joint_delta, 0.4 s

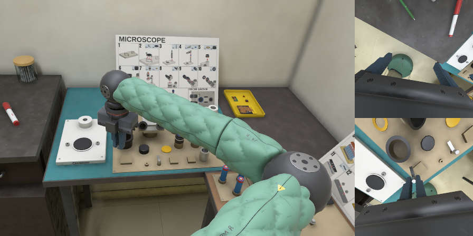R joints 90 46 -92 103 89 -88 73, 783 -211 68, 0 -1 -100, -28 -96 1, 11. L joints 90 53 -71 117 -82 106 -86, 671 238 255, 0 0 -100, 50 -87 0, 110. Torso joints 560. Camera 117 -381 680, 81 0 -59, 7 -99 10

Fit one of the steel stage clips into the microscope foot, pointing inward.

R504455503487503499699496 L501500501500501501500500 T498
